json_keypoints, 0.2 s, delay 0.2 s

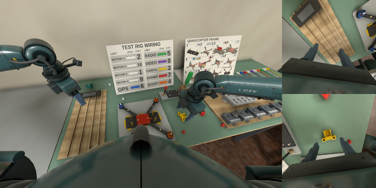R 363 -220 50, 0 1 -100, -95 -30 0, 69. L 376 286 149, 1 0 -100, -58 -81 0, 68. Base. Head 0 48. Camera 108 0 477, 67 0 -74, 0 -100 0
{"right": {"points": [363.5, -220.9, 170.4, 405.5, -206.8, 50.4, 321.1, -233.5, 50.4]}, "left": {"points": [375.1, 285.6, 269.0, 350.5, 249.8, 148.9, 401.6, 321.2, 149.2]}, "base": [0.0, 0.0, 0.000], "head": [0.001, 0.837]}

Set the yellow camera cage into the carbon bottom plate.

{"right": {"points": [364.1, -221.1, 163.4, 406.0, -207.0, 43.4, 321.8, -234.5, 43.5]}, "left": {"points": [375.3, 285.9, 268.9, 350.7, 250.1, 148.7, 401.8, 321.5, 149.0]}, "base": [0.1, 0.0, 0.000]}
